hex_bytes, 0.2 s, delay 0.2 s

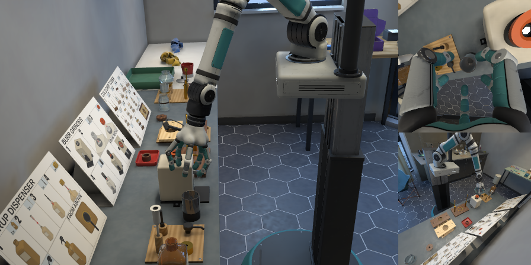R -72 684 1180, -24 95 -18, 93 28 22, 75, tips 0 -46 147, 44 -14 146, 27 37 147, -27 37 147, -43 -14 146. Base. Camera 864, -2 43 90, 100 4 0

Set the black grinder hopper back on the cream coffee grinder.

7EC8118F47608267AA85A800800800800800800800800800800800800800800800800800800
